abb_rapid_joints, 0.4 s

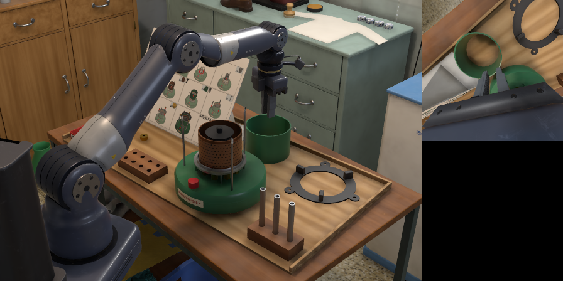R joints 27 62 34 0 84 16, 633 -286 171, 0 0 -100, -68 -73 0, 18. Torso joints 505. Base. Camera -803 -616 946, 81 28 -51, 32 -95 -2
MoveAbsJ [26.6,62.0,33.7,0.3,84.3,16.3], vmax, fine, tool0;
g_MoveTo 17.9;
Set_torso [505.0];
Set_base [0.0,0.0,0.0];

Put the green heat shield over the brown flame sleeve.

MoveAbsJ [29.5,67.0,29.3,0.1,83.3,15.0], vmax, fine, tool0;
